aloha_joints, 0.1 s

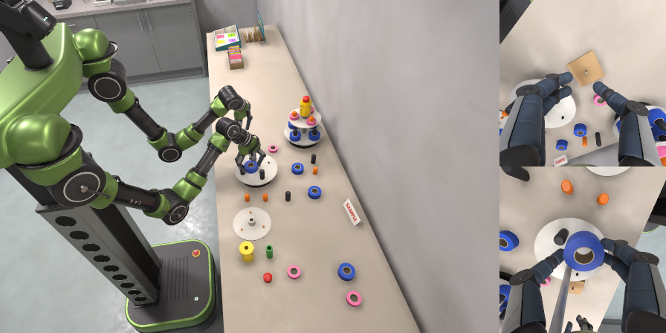R joints -39 23 99 -18 -86 -156, 534 105 134, 0 0 -100, -98 -19 0, 48, tips 0 -33 145, 12 33 146, -12 32 146. L joints 10 12 116 -23 -94 -152, 531 341 132, -1 0 -100, 69 73 0, 30, tips 0 24 145, 12 -23 147, -12 -23 146. Torso joints 646. Base. Camera 486 -746 1044, 3 68 -73, 99 -13 -7
[0.167, 0.204, 2.023, -0.402, -1.634, -2.645, 0.24, 0.000, 0.024, 0.145, 0.012, -0.023, 0.147, -0.012, -0.023, 0.146, -0.684, 0.406, 1.724, -0.310, -1.495, -2.728, 0.38, 0.000, -0.033, 0.145, 0.012, 0.033, 0.146, -0.012, 0.032, 0.146, 0.646, 0.000, 0.000, 0.000]

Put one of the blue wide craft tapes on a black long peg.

[0.167, 0.204, 2.021, -0.402, -1.634, -2.644, 0.24, 0.000, 0.024, 0.145, 0.012, -0.023, 0.147, -0.012, -0.023, 0.146, -0.643, 0.465, 1.621, -0.277, -1.446, -2.744, 0.27, 0.000, -0.022, 0.143, 0.012, 0.023, 0.145, -0.012, 0.024, 0.145, 0.646, 0.000, 0.000, 0.000]
